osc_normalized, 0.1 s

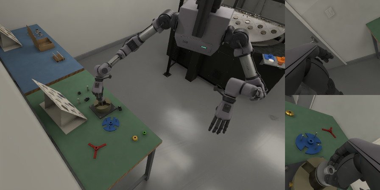R 417 -548 136, 2 3 -100, 94 34 2, 19, tips 15 27 124, 22 61 126, 5 61 125, -12 43 56, -28 40 51. L 440 270 409, 0 0 -100, -100 0 0, 96, tips 15 12 123, 26 -105 124, 5 -106 125, -16 -106 122, -40 -102 103. Base. Camera 1139 142 1193, -63 -29 -72, -46 88 5

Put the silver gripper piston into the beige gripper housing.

[-0.001, -0.002, -0.074, 0.000, 0.000, 0.000, 0.91, 0.000, 0.000, 0.000, 0.000, 0.000, 0.000, 0.000, 0.000, 0.000, 0.000, 0.000, 0.000, 0.000, 0.000, 0.000, 0.000, 0.000, 0.000, 0.000, 0.000, 0.000, -1.00, 0.000, 0.000, 0.000, 0.000, 0.000, 0.000, 0.000, 0.000, 0.000, 0.000, 0.000, 0.000, 0.000, 0.000, 0.000, 0.000, 0.000, 0.000]
